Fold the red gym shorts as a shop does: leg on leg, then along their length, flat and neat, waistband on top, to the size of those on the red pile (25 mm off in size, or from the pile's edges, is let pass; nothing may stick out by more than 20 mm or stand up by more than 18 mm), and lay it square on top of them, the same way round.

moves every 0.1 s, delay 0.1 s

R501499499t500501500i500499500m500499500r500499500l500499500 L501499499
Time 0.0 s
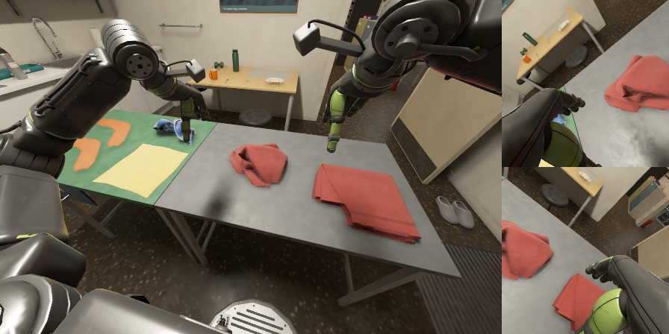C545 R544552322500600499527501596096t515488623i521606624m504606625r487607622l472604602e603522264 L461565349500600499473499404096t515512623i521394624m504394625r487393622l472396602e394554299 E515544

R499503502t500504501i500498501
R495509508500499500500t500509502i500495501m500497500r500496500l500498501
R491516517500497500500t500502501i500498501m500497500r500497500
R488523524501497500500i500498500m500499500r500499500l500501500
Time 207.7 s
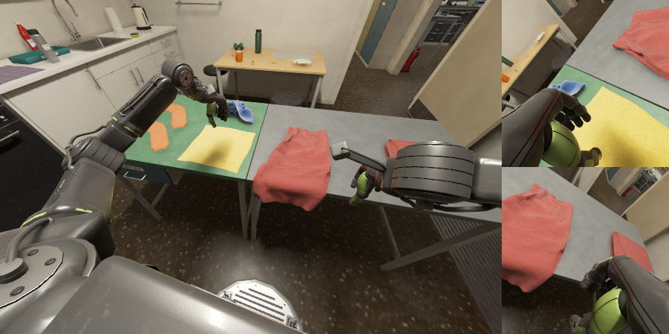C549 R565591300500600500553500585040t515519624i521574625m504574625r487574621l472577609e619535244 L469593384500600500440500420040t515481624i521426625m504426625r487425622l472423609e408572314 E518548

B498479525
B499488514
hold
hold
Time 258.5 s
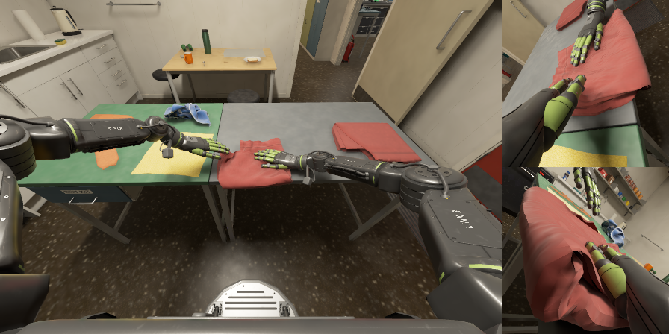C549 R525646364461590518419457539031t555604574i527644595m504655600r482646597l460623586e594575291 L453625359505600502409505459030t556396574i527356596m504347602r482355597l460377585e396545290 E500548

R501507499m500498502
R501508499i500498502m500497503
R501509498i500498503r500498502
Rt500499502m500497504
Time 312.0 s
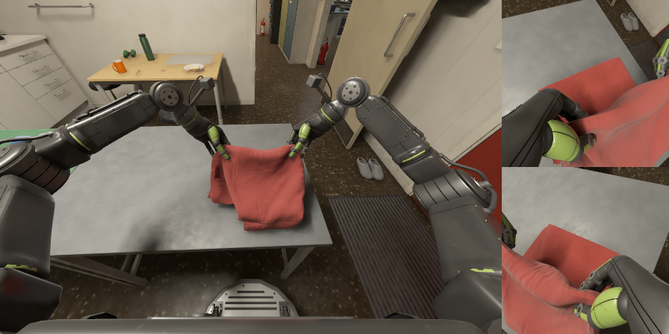C549 R531593338452565442477555580005t515536625i521556626m503556625r487551622l472551609e600575287 L482593336549565442479445420003t516460623i521441626m504442625r487445622l472446609e397560291 E500548

R499505507499500500500 L499505507499500500500
R499504507499500500500 L499504507499500500500
R499502505 L499503505499500500500
R499501503499500499500 L500501502
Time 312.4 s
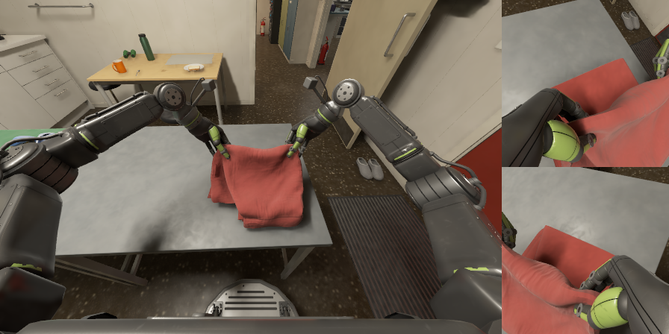C549 R531596342452564440477556579005t515536625i521556626m503556625r487551622l472551609e598575289 L481596340549564441479443420003t516460623i521441626m504442625r487445622l472446609e399561292 E500548

L500499500
hold
L500499499
hold
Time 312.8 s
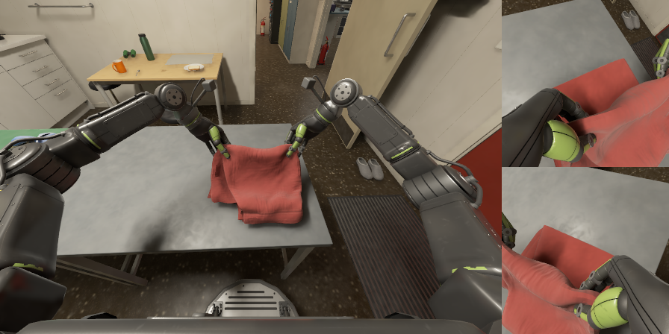C549 R531596342452564440478557579005t515536625i521556626m503556625r487551622l472551609e597575290 L481596340549564441479443421003t516460623i521441626m504442625r487445622l472446609e400561292 E500548

hold
hold
hold
hold
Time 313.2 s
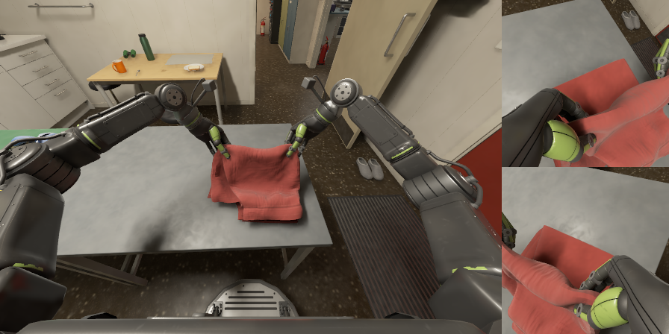C549 R531596342452564440478557579005t515536625i521556626m503556625r487551622l472551609e597575290 L481596340549564441479443421003t516460623i521441626m504442625r487445622l472446609e400561292 E500548

hold
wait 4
R500500501 L500500501
R500502503 L500502503
R500505505 L499504505499500500500
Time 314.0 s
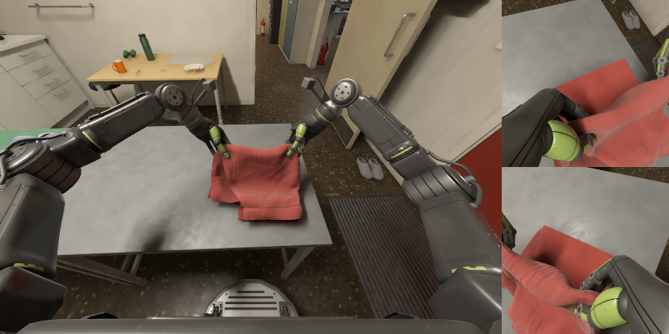C549 R531596343452564440478557579005t515536625i521556626m503556625r487551622l472551609e596575290 L481597341549564441479443421003t516460623i521441626m504442625r487445622l472446609e400561293 E500548

R500506507 L499506506
R499506507499500501500 L500506507
R499506507 L500506507499500500500
R499507507 L499506507
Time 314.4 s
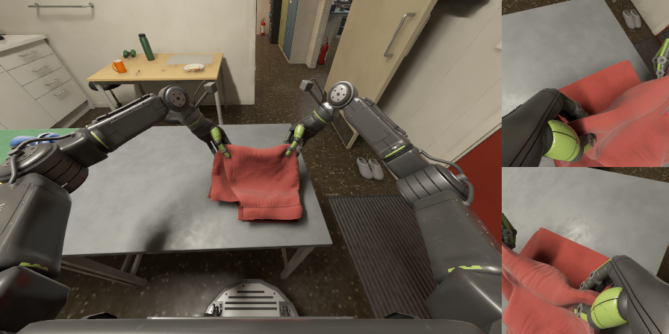C549 R530599346452563439477558578005t515536625i521556626m503556625r487551622l472551609e594575291 L481599344549563440479442421003t516460623i521441626m504442625r487445622l472446609e402562294 E500548

R500506507 L499507507
R499506506499500500500 L500507507
R499506507 L500506506499499500500
R500507507 L499506507
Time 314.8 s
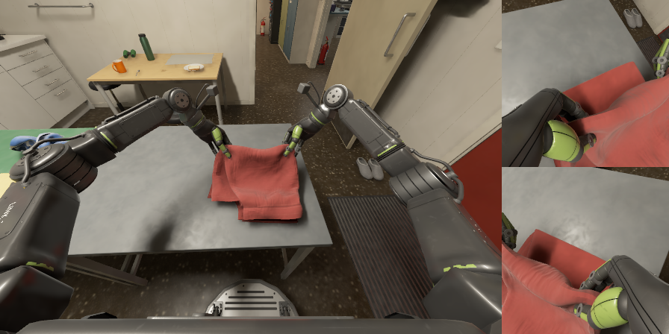C549 R530603350452563439477559578005t515536625i521556626m503555625r487551622l472551609e591576293 L481603347549563440479441422003t516460623i521441626m504442625r487445622l472446609e405564295 E500548

R500506507 L499506507
R499507507499500499500 L500507506
R499507506 L500507506499500500500
R499507506 L499507507
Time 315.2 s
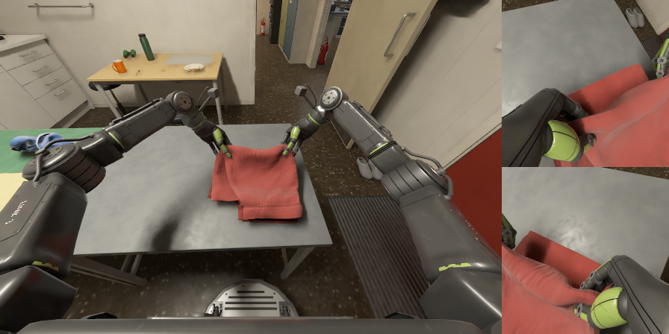C549 R530607353452562438477560577005t515536625i521556626m503555625r487551622l472551609e588576295 L481606351549562439479440422003t516460623i521441626m504442625r487445622l472446609e408565297 E500548

R500507506 L499507506
R499507506 L499507506
R499507506499500500500 L500507506500500500500
R499507506 L500507506499500500500r500502500
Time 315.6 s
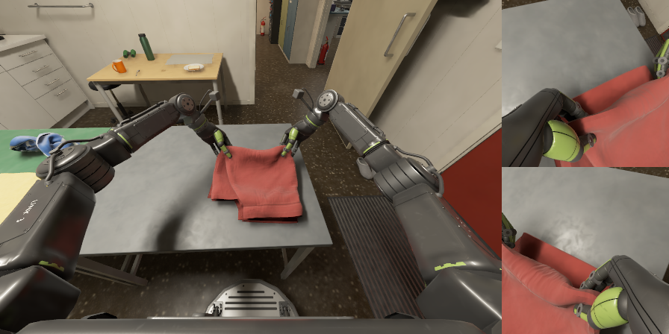C549 R530610357452562438477560577005t515536625i521556626m503555625r487551622l472551609e584576296 L481610354549562439479440423003t516460623i521441626m504442625r487445622l472446609e411567298 E500548

R499507506 L499507506
R500507506 L500508506
R500507505 L500508505
R500508505 L500508505e511500504
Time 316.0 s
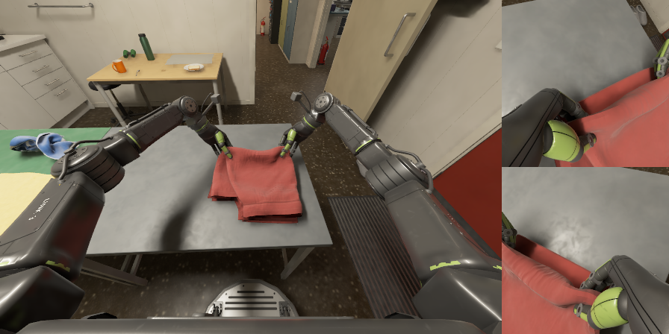C549 R530614360452561437477561576005t515536625i521556626m503555625r487551622l472551609e580575298 L481614357549561438479439424003t516459623i521441626m504442625r487446622l472446609e415568299 E500548

R499508504 L499508504
R499505503 L499505503m500508497
R499503501 L500504501
hold
